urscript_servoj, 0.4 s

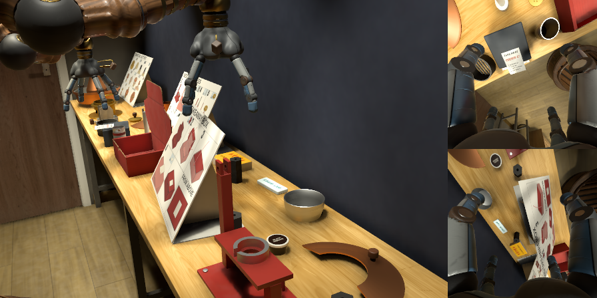R joints 76 62 -79 94 63 -101 -82, 627 -571 322, 0 1 -100, -8 100 1, 195, tips 0 -110 179, 109 0 179, 0 109 179, -109 0 179. L joints -48 47 85 96 -47 -98 47, 659 281 190, 0 0 -100, 0 -100 0, 195, tips 0 110 179, 110 0 179, 0 -110 179, -110 0 179. Torso joints 530. Base. Camera -56 -1379 566, 61 72 -34, 75 -66 -6
servoj([1.3312, 1.0823, -1.3788, 1.6362, 1.0919, -1.7670, -1.4383]) # right
rq_move(0) # right
set_thumb([0.000, -0.110, 0.179]) # right
set_index([0.109, 0.000, 0.179]) # right
set_middle([0.000, 0.109, 0.179]) # right
set_ring([-0.109, 0.000, 0.179]) # right
servoj([-0.8356, 0.8229, 1.4821, 1.6750, -0.8267, -1.7056, 0.8193]) # left
rq_move(0) # left
set_thumb([0.000, 0.110, 0.179]) # left
set_index([0.110, 0.000, 0.179]) # left
set_middle([0.000, -0.110, 0.179]) # left
set_ring([-0.110, 0.000, 0.179]) # left
set_torso([0.530])
set_base([0.000, 0.000, 0.0000])

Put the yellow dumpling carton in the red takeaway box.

servoj([1.3787, 1.1013, -1.3774, 1.6062, 1.0952, -1.7531, -1.5206]) # right
servoj([-0.8335, 0.8229, 1.4817, 1.6728, -0.8264, -1.7044, 0.8192]) # left
set_base([0.000, 0.000, -0.0002])
